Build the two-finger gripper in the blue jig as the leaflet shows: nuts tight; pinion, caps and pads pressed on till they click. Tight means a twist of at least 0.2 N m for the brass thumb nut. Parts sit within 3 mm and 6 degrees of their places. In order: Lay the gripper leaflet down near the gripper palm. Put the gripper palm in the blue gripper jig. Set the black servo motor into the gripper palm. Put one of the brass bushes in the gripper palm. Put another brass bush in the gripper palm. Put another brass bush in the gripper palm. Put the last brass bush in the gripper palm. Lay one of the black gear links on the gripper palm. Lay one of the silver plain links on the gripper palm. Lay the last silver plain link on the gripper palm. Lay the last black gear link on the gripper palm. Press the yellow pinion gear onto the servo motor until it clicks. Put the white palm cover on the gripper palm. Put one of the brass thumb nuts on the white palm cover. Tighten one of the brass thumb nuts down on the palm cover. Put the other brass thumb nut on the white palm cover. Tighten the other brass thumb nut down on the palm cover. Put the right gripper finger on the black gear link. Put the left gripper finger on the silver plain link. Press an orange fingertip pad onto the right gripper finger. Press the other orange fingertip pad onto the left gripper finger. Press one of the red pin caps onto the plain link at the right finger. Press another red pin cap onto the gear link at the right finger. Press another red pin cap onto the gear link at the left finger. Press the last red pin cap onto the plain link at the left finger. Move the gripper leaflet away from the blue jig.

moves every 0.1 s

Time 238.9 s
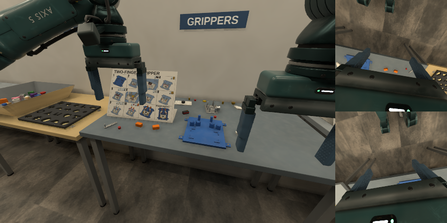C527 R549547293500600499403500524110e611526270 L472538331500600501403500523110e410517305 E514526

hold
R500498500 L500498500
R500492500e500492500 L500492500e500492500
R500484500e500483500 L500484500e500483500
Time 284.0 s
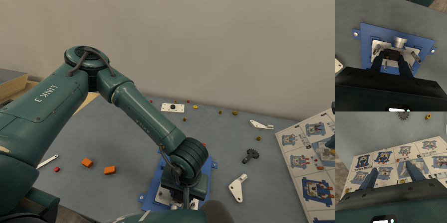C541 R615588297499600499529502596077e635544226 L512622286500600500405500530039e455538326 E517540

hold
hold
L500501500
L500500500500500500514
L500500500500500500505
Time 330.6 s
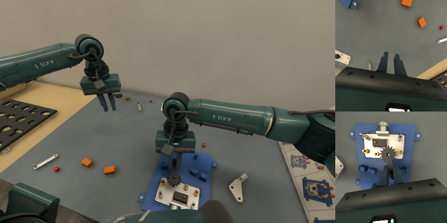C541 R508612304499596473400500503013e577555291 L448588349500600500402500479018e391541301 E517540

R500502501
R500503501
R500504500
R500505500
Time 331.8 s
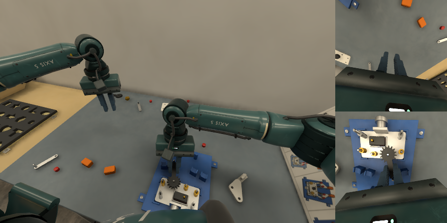C541 R508617304499596473400500504013e577558290 L448588349500600500402500479018e391541301 E517540

R500502500
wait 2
R500501501 L493502497500492500500
R500500501500500500514 L484505492500483500510
R500500501500500499505 L472507486500472500500
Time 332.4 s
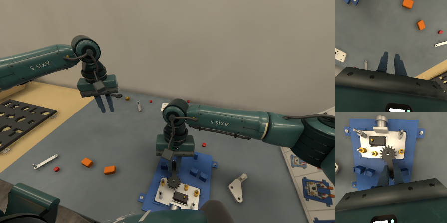C541 R508617304499596473400500504018e577558290 L445589348500600500405500468023e388542298 E517540

R500499500 L463509482500462500500
R500490500 L458510479500457500500
R502479500 L458511478499456500500
R509467499501501500500 L458511478499455501500
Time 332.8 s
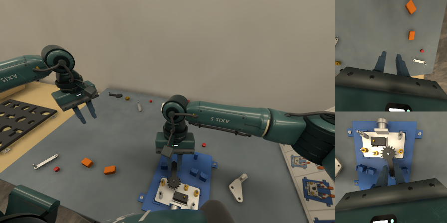C541 R508613304500596473400501503018e577556291 L428593339500600500440500420028e378544283 E517540

R519461499502504499500 L457511478500456501500
R533469498502507498500 L457510478500456501500
R545481497502509498500 L457510478500455500500e489504458
R554489496503510498500e548489477 L457511478500455500500e493505458
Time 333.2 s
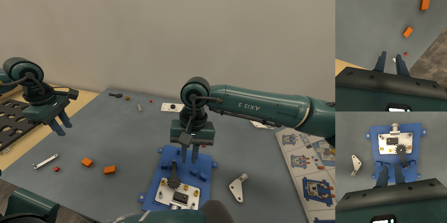C541 R518601303500597476401502511018e590549287 L411597331500600500494500400028e373545264 E517540

R557492496504511497500e549488473 L458511478500456501500
R559492496504512497500e548489468 L458514479500456501500
R560492496503512497500 L460520480499458501500e500503467
R559492496503512497500 L471530486500470500500
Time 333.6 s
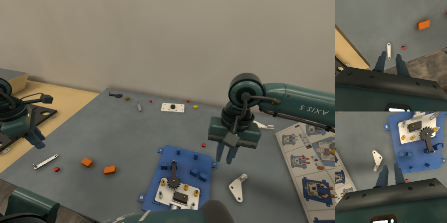C541 R546597301499598483405505530018e611544274 L391604320499600500562500422028e371547248 E517540

R559493496503512497500 L483539492500483500500
R559492497504512498500 L492535496500493501500
R559492497504512498500 L498526499
R560492496504512498500 L500514500
